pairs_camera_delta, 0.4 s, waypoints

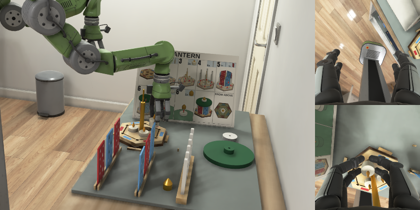R 5 51 1434, -6 93 37, 26 37 -89, 9, tips 18 -14 144, 18 11 143, -18 24 146, -18 -23 147. L -278 -190 1591, -7 93 37, 65 32 -68, 126, tips 18 74 147, 18 -74 147, -18 -74 147, -18 74 147. Base. Camera 657, 7 -93 -37

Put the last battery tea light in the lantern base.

R: position x=-27 y=+3 z=-3 rotation rx=+0.2 ry=-4.5 rz=-1.6 grip=-1 thumb thumb_x=+0 thumb_y=+0 thumb_z=+0 index index_x=+0 index_y=+0 index_z=+0 middle middle_x=+0 middle_y=-12 middle_z=-4 ring ring_x=+0 ring_y=+14 ring_z=-4 | L: position x=+0 y=+0 z=+0 | base forward=+0 left=+0 turn_left=+0.0
